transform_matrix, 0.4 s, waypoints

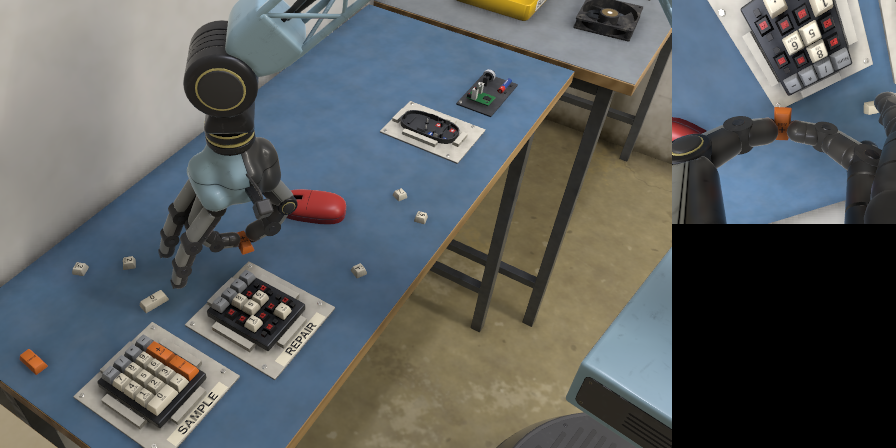R 629 331 66, 0 1 -100, 38 92 1, 8, tips 0 -18 158, 30 100 173, 0 13 160, -30 100 174. Base. Camera 83 747 780, 47 -53 -71, -74 -67 1
matrix: -0.924 0.383 0.002 0.629 0.383 0.924 0.008 0.331 0.001 0.008 -1.000 0.066; gripper: 0.008; thumb: 0.000 -0.018 0.158; index: 0.030 0.100 0.173; middle: 0.000 0.013 0.160; ring: -0.030 0.100 0.174
base: 0.000 0.000 0.000

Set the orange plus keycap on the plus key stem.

matrix: -0.995 -0.102 -0.005 0.577 -0.102 0.995 0.006 0.349 0.005 0.006 -1.000 0.057; gripper: 0.000; thumb: 0.000 -0.016 0.156; index: 0.030 0.101 0.173; middle: 0.000 0.007 0.157; ring: -0.030 0.101 0.173
